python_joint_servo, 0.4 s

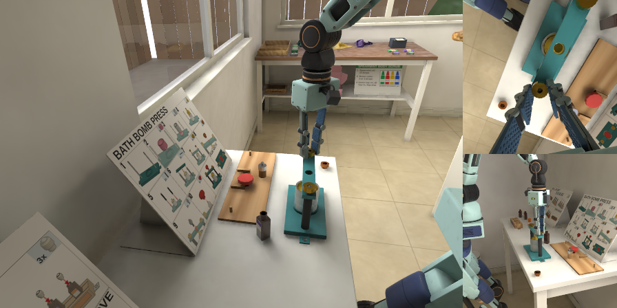R joints 41 17 3 117 -2 46 -168, 354 -257 153, 0 0 -100, 76 65 -1, 26. Torso joints 362. Base. Camera 387 431 533, 22 -83 -50, -97 -23 -5
arm.servo_j([0.714, 0.299, 0.055, 2.037, -0.029, 0.809, -2.924])
arm.gripper.move(0.026)
torso.move(0.362)
base.move(0.000, 0.000, 0.000)

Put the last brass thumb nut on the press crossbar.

arm.servo_j([0.624, 0.301, -0.051, 2.037, 0.018, 0.808, -2.360])
arm.gripper.move(0.000)
